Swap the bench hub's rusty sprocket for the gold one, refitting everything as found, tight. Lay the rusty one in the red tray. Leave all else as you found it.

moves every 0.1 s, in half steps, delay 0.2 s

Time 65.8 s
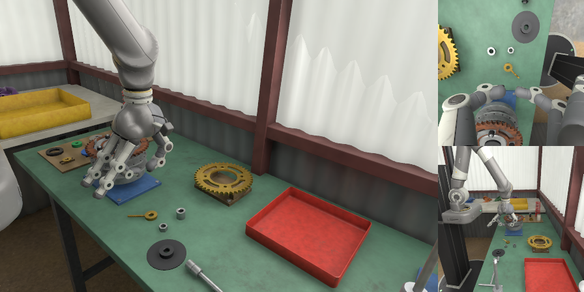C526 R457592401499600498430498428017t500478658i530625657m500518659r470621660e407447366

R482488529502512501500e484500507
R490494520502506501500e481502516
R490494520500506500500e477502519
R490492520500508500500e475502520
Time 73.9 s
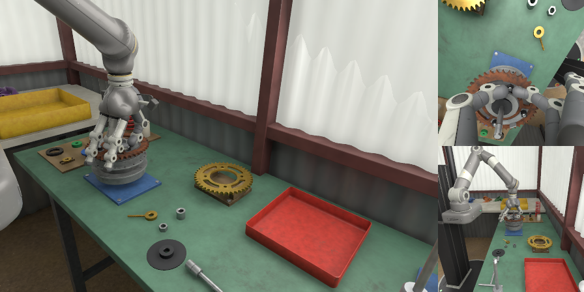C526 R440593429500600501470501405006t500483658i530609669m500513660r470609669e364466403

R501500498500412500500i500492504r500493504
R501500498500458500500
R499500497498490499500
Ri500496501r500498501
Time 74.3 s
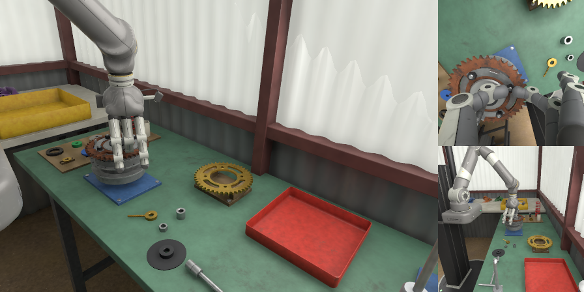C526 R441592429500600501539501408006t500483658i530599674m500513660r470601674e375457394

hold
Rt500505497i500499500m500492496r500499500
R499500497499504502500t500501500i500503499m500499500r500501500
R499500497499506502500t500499500m500501500
R499500497500512500500t500497500m500503500
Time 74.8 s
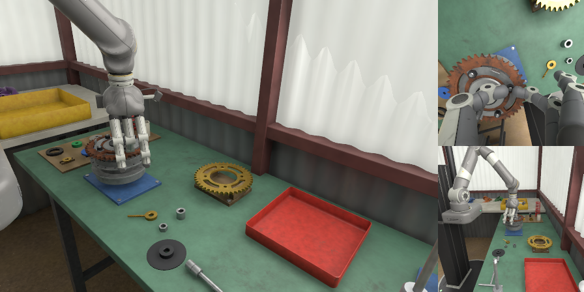C526 R441592429501600500541500409006t500483658i530594676m500513660r470598675e376457394

R499500497500536500500t500496500m500504500
R500500500500574500500t500497500
R499502502500600500500t500500499i500513493m500502500r500510493
R497500501500606500500i500517490r500512492
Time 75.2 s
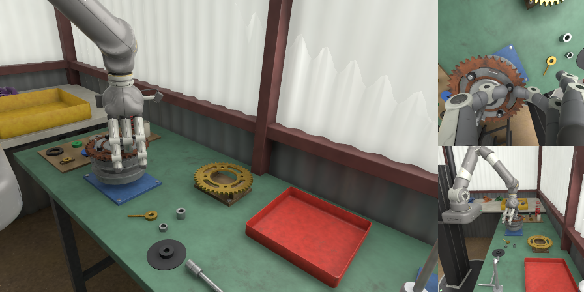C526 R440592429500600500528500404011t500481658i530598675m500515660r470600675e374458395

R498500499500608500500i500516490r500519487
R500500500500608500500t500501500i500515489r500516489
R499500502500606500500i500511492r500512491e448560542
R499500502500606500500i500508494
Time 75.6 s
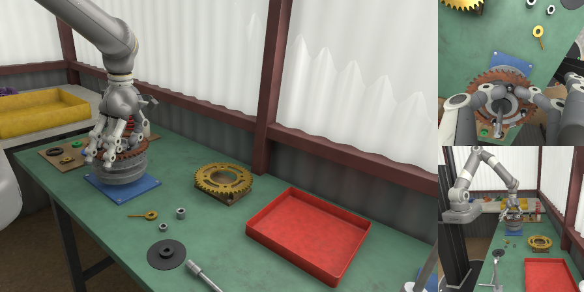C526 R440592429500600500450500413013t500480658i530613666m500516660r470612667e362468404

R500500500500608500500r500503497
R502502501498608499500i500501499e463570539
R499502502500586500500
R500500500500542500500
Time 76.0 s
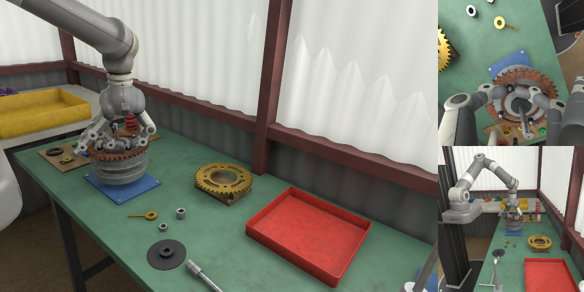C526 R440592429500600500402500479012t500481658i530624658m500517660r470623658e351483414

Ri500502498
hold
Ri500503497
R500500500t500505500i500502498m500495500
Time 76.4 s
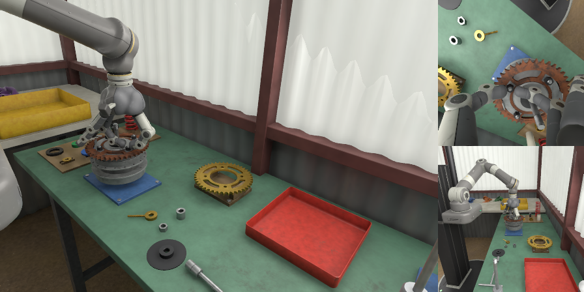C526 R440592429500600500402501519012t500481658i530623659m500517660r470624657e347490417

Re496512505
R500500500500496500500t500505500m500495500e494518508
R500500500500488500500t500500499m500499500e495514507
R500502500500466500500t500503498i500502498m500494497r500498502
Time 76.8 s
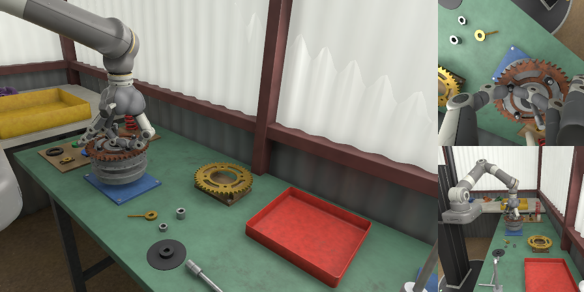C526 R440592429500600500402500518007t500483658i530622660m500514661r470624657e347491418

R501502498500430500500t500506496i500498501m500489494r500493506
R501500498500402500500i500496504m500490494
R501500498500392500500t500507496i500495504m500489494r500492506
R501500498499392502500i500496503m500488494r500492506
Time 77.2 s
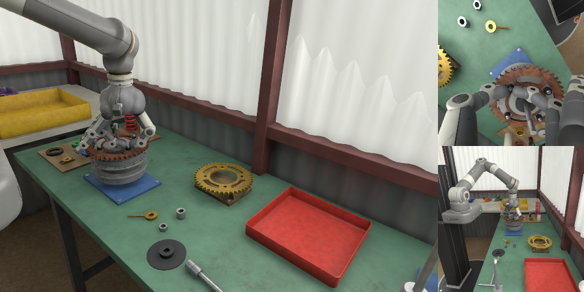C526 R440592429501600500402500479006t500483658i530618663m500513660r470621661e348488416

R502500496499392502500t500508495i500495503m500487493r500492506
R502500496500392500500i500494504r500492505
R502500496500392500500t500509495i500494504m500486492r500492505
R501500498500392500500i500492505m500485491r500492505
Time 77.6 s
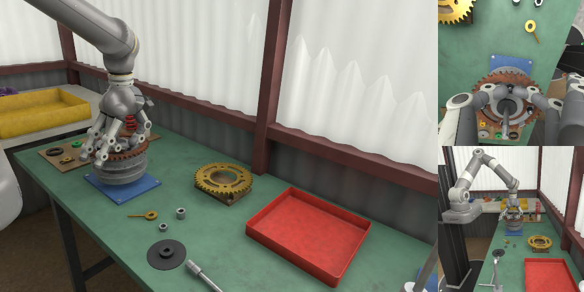C526 R440592429500600500451500413006t500483658i530612667m500513660r470611668e358473408

R501500498500394500500i500493504r500492505
R501500498500414500500
R501500498500456500500t500510494i500495503r500496502
Ri500495503
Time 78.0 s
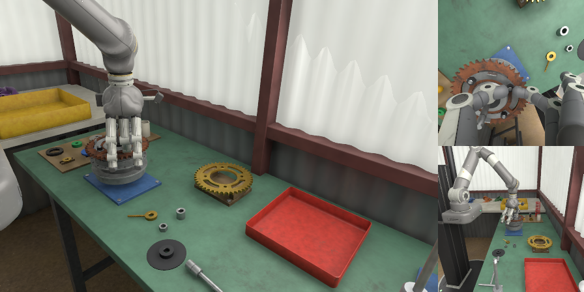C526 R441592429500600500530500404006t500483658i530604672m500512660r470602673e370461398

hold
Ri500498501r500498501
Rt500506497i500500499m500492496r500499500
Rt500501500i500501499m500499500r500501500
R501500498499506502500t500499500i500502499m500501500r500501500
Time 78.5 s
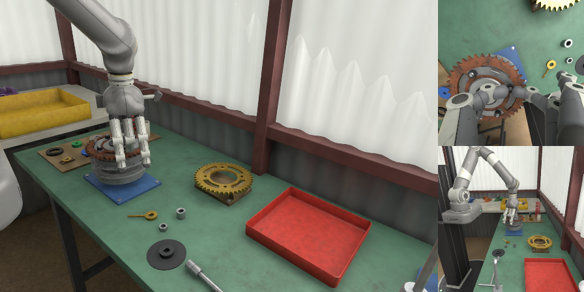C526 R441592429500600500541500409006t500483658i530599675m500512660r470598675e373459396

R501500498499514502500t500497500m500503500r500501500
R499502497500534500500t500496500m500504500
R498500499500572500500
R497500501500600500500t500499500i500507496m500503500r500507496
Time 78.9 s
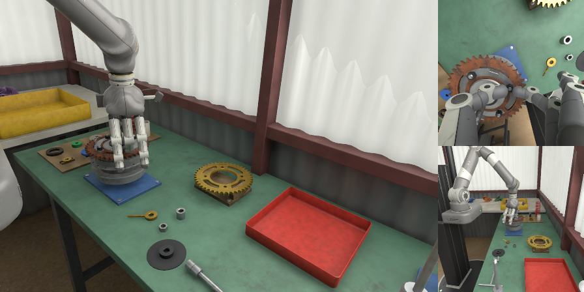C526 R441592429500600500533500406009t500481659i530601674m500514660r470599675e373459396

R499500502500608500500i500510494r500510494
R498500499500608500500t500501500i500515490r500516489
R498500499500608500500i500514490r500516488
R499500502498606499500i500513490r500513490
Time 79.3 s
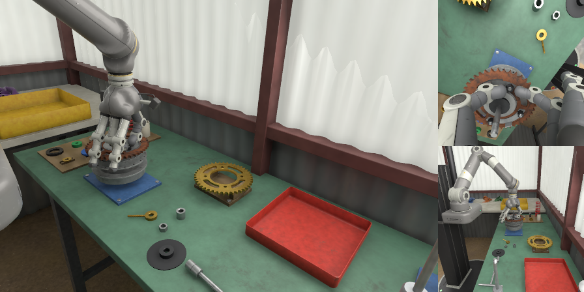C526 R440592429500600500459500409014t500479658i530608670m500517661r470606671e363468404

R501502503498606499500t500501499i500509493r500509493
R502502501500606500500r500506496
R500500500500608500500i500503498e467570534
R499500502500586500500m500499500r500501499
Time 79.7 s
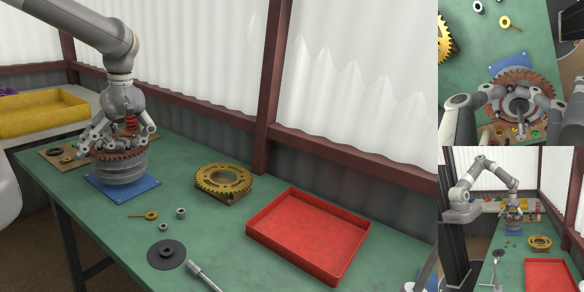C526 R440592429500600500405500469014t500480658i530623658m500517661r470622659e351483414

R499500502500542500500
R501500498500510500500r500502498
Ri500502498
hold
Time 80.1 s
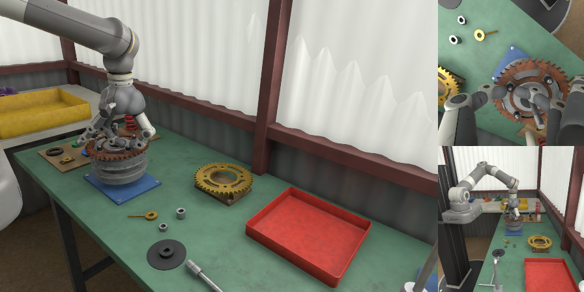C526 R440592430500600500402500519013t500481658i530623659m500517661r470622660e346495419

Rt500505500i500502498m500494499r500502498
Rr500502498e498508504
R500500500500496500500m500495500e495516507
R500502500500488500500t500500499i500502498m500498499e496514505
R500502500500466500500t500503498i500499500m500493496r500501499
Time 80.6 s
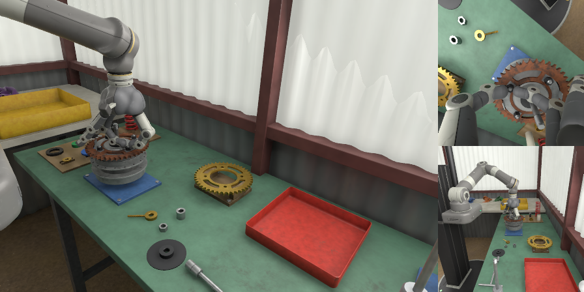C526 R440592429500600500402500518007t500483658i530622659m500513660r470622660e345496420

R501500498500428500500t500507496i500496503m500488493r500497503
R501500498500402500500t500509495i500493505m500486492r500493505
R501500498500394500500i500494505m500485492r500492506
R501500498500392500500t500509495i500496503r500492506
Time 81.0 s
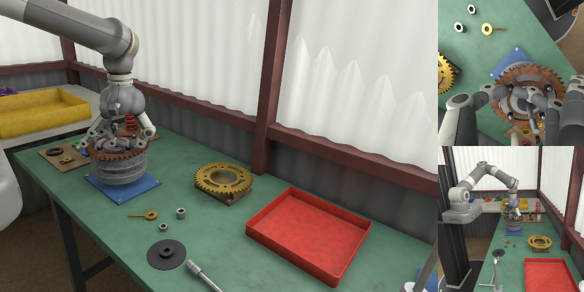C526 R440592429500600500401500488006t500483658i530618663m500513660r470620661e347493418

R501500498499392502500i500498501r500492505
R501500498499392502500i500498501r500492505
R501500498500392500500i500498501r500493504
R501500498500392500500i500495503r500492504
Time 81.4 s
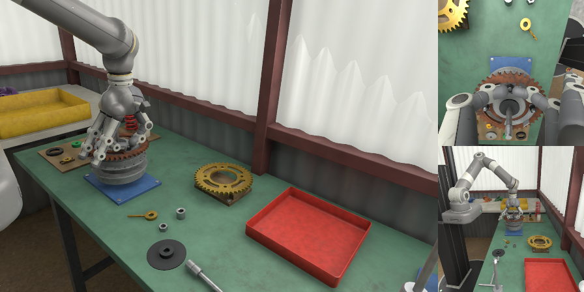C526 R440592429500600500434500425006t500483658i530610669m500513660r470612667e355477410

R501500498500392500500
R501500498500414500500i500495503r500494503
R501500498500458500500i500496502r500494503
R499500497500490500500
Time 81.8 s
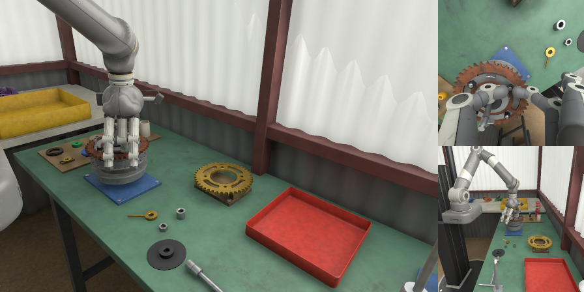C526 R441592429500600500522500402006t500483658i530605672m500512661r470601673e367464400

hold
Rt500510494i500497501
Rt500506497i500499501m500492495
Rt500501500i500501500m500499500r500501500
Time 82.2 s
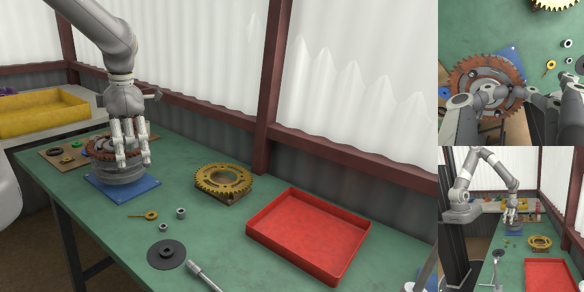C526 R441592429500600500541500409006t500483658i530601674m500512661r470595676e370461398

R499502497499506502500t500498500m500501500
R499502497500514500500t500497500m500503500
R501500498500536500500t500496500m500504500
R498500499500572500500
R497500501500598500500t500500499i500508494m500503500r500510494
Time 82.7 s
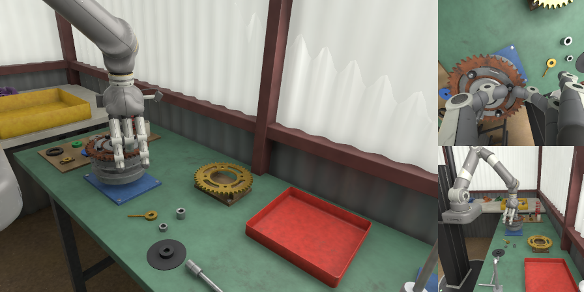C526 R441592429500600500538500407007t500482659i530602674m500512661r470596676e369462398

R497500501500608500500i500512492r500519488
R500500500500608500500i500514491r500520487
R500502500500608500500t500501500i500515489r500516489
R499502502500606500500i500511491r500511492
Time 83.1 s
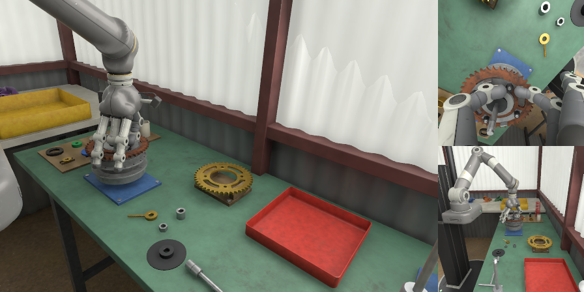C526 R440592429500600500470500405014t500480658i530607670m500517661r470605671e359471406

R499500502500608500500i500506495r500507494
R499500502500608500500i500505496
R500500500500606500500i500505496r500501499
R502500501500586500500r500505496
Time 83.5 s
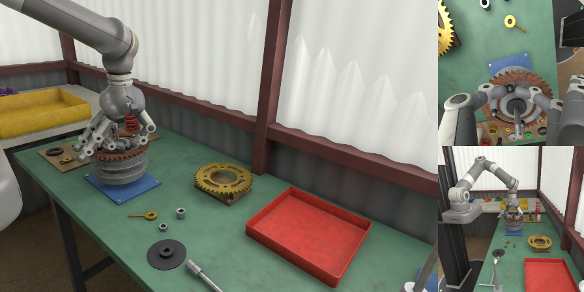C526 R440592429500600500409500459014t500480658i530620661m500517661r470623658e349487416

R502500501500544500500r500505496
hold
R501500498
hold
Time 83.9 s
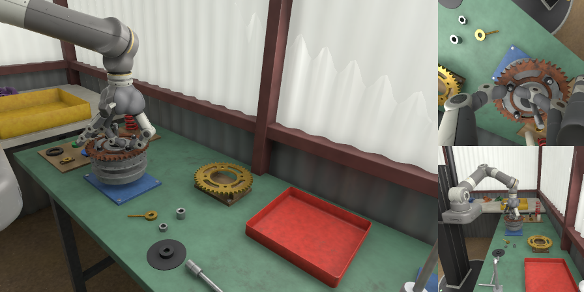C526 R440592429501600500402501518014t500480658i530624658m500517661r470623658e344501421

Rt500505500m500494499
hold
R501500498500494500500t500505500e498508504
R500500500500488500500t500499500m500498500
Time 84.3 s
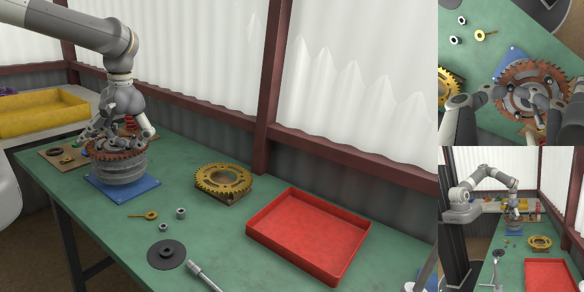C526 R440592429501600500402501519009t500482658i530625657m500515660r470623658e344500421

R498502499500468500500t500502498i500498501m500495497r500500499
R499502497499428502500t500505496i500495505m500490494r500497503
R501500498499400502500t500509495i500493506m500486492r500493506
R502500496500392500500t500509495i500492506r500492506
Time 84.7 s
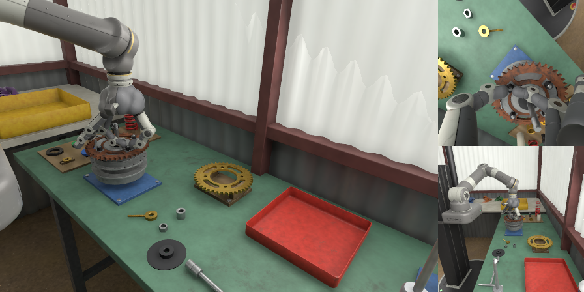C526 R440592429501600500400501498007t500483658i530623658m500513660r470621660e344499421

R501500498500392500500t500510495i500492506r500491506
R501500498500392500500i500492506r500493505
R501500498500392500500i500492505r500492505e547424454
R501500498500394500500i500492505r500492505
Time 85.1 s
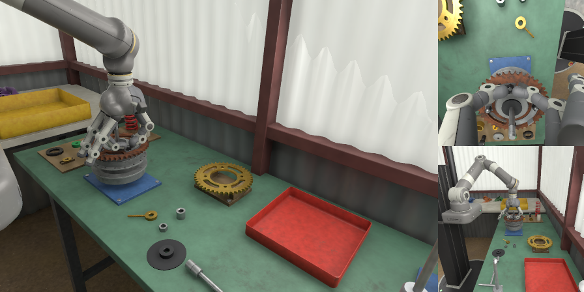C526 R440592429500600500434500425006t500483658i530614665m500513660r470611667e351484414

R501500498500394500500i500492505r500493504
R501500498500392500500i500492505r500494503
R501500498499412502500i500492504r500495502
R499500497499456502500r500495502
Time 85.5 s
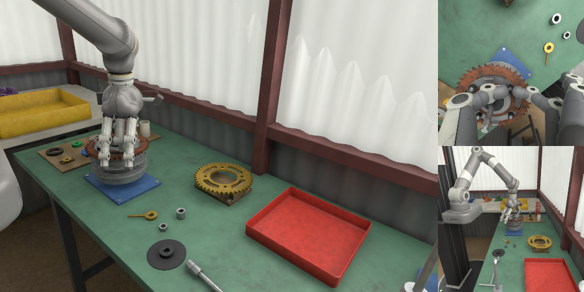C526 R441592429501600500511500401006t500483658i530605672m500513660r470603672e362468404

R499500497500490500500i500496502r500495502
Ri500496501r500495502
hold
Rt500505497i500499500m500492496r500499500
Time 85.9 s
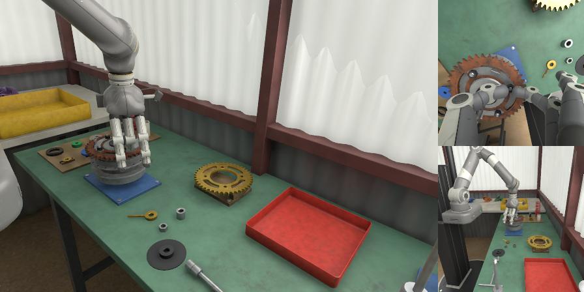C526 R441592429500600500541500409006t500483658i530597675m500513660r470597675e368462399

Rt500501500i500503499m500499500r500502499
R500500496500506500500t500499500m500501500r500503499
R499500497500514500500t500497500m500503500
R499502497500536500500t500496500m500504500
R499502497500572500500
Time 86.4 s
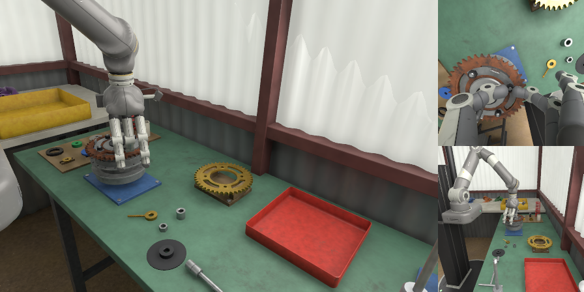C526 R441592429500600501538501408007t500482659i530597675m500513660r470597675e368462399

R498500499500600500500t500499500i500509495m500502500r500509495
R499500502500608500500
R499500502500608500500i500510495m500501500r500510495
R500500500500608500500t500501500i500512493r500512492
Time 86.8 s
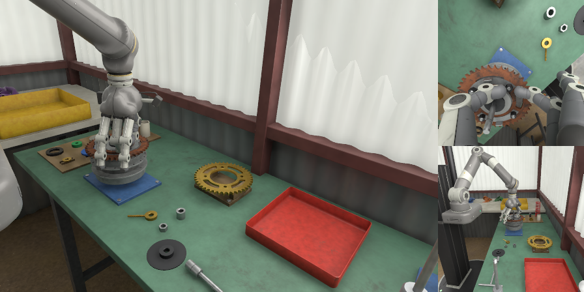C526 R440592429500600500480501402014t500479659i530602673m500516660r470602673e361469405

R500500500500608500500i500513491r500514491
R499500502500606500500t500501499i500512491r500513490
R499500502500606500500i500509492r500509493
R499502502500608500500i500506495r500505495
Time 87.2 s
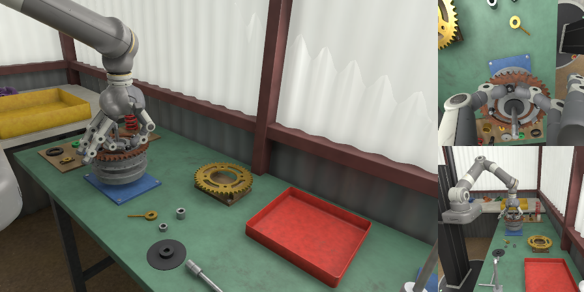C526 R440592429501600500413501450014t500480659i530616664m500517660r470617663e350485415

R500502500499586502500
R500500500499542502500i500502498r500502498
R503500499502510501500
R501500498
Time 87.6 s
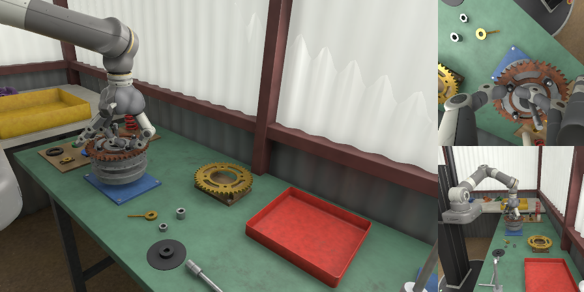C526 R440592429500600499401500517013t500481658i530624657m500517660r470623658e344502422

hold
Rt500505500m500494499
Re497510503
R500500500500496500500m500495500
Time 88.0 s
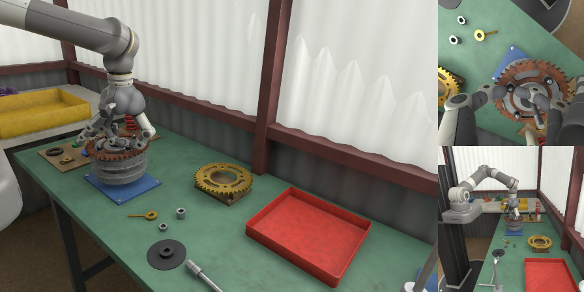C526 R440592429500600500402500518013t500481658i530624657m500517660r470625657e344502422

R500500500500488500500t500499500m500499500
R500502500500466500500t500502498i500498502m500495497r500498502
R501502498498430499500t500506496i500494505m500490494r500494505
R501500498500402500500t500509495i500493506m500486492r500493506
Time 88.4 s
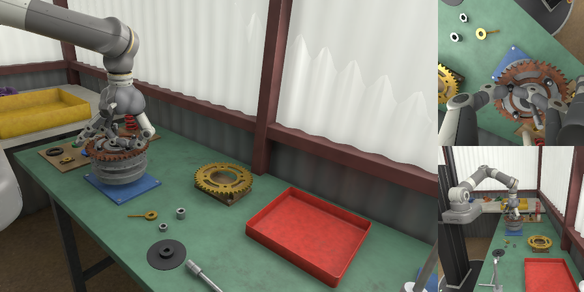C526 R440592429500600500401500511007t500483658i530624657m500513660r470625657e344503422

R501500498500392500500i500492506r500492506
R501500498500392500500i500492506r500492506
R499500497500392500500i500492506r500492506
R499500497500392500500i500492505r500492505
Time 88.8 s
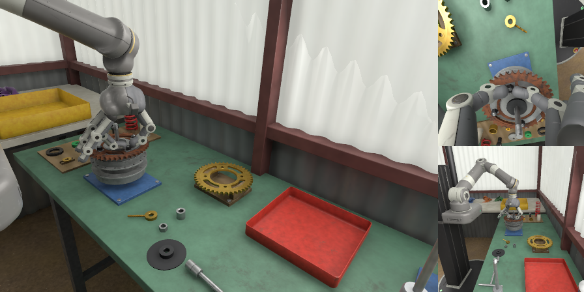C526 R440592429500600500420500440006t500483658i530616663m500513660r470617663e348489417

R501500498500392500500i500492505r500492505
R501500498500392500500i500492505r500492505
R501500498500392500500i500492505r500492505
R499500497498414499500i500492504r500492504
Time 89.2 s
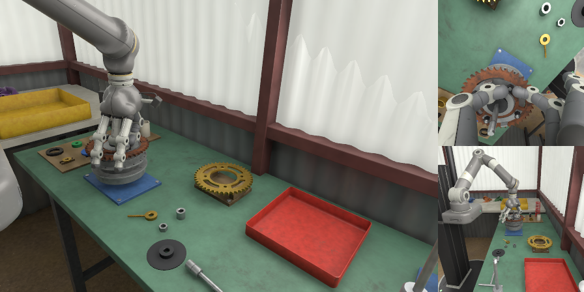C526 R441592429500600501491501400006t500483658i530607670m500513660r470607670e357474408

R499500497498458499500i500493503r500492504
hold
Ri500496502r500496502
hold
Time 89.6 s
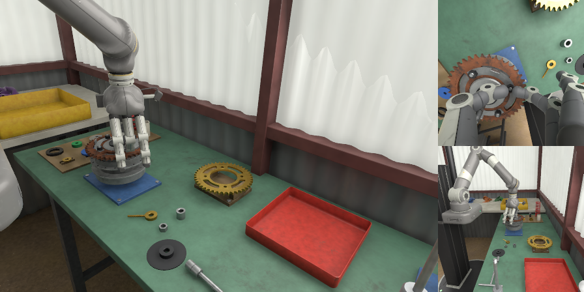C526 R441592429500600500541500409006t500483658i530597675m500513660r470598675e366464401

Rt500505497i500499500m500492496r500499500
Rt500501500i500502499m500499500r500501499
R499500497500506500500t500499500i500502499m500501500
R499500497500514500500t500497500m500503500
R499500497500536500500t500496500m500504500r500501500
R499500497500572500500t500498500i500504498r500504498
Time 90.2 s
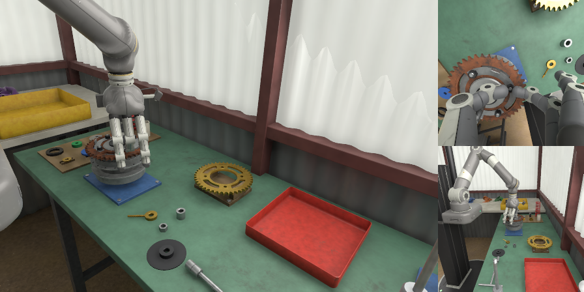C526 R441592429500600500539500408007t500483658i530596675m500513660r470596675e366464401

R498500499500598500500i500515492m500502500r500516492
R497500501500608500500t500501500i500520488r500520488
R499500502500608500500i500517489r500516490
R500502500500608500500i500512491r500511492
